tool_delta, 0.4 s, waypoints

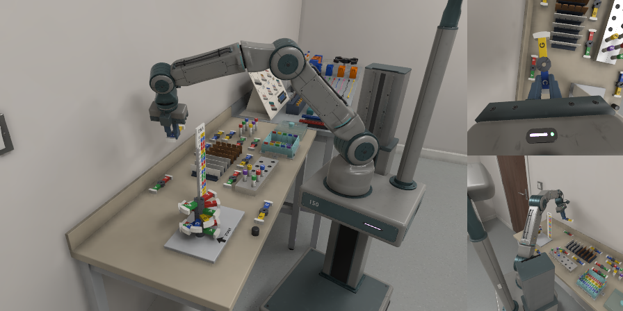R -195 463 1045, 2 94 35, 99 4 -15, 14. Base. Camera 1491, 1 46 89, 100 -2 0

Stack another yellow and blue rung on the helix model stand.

R414548367499500489486 B500500500
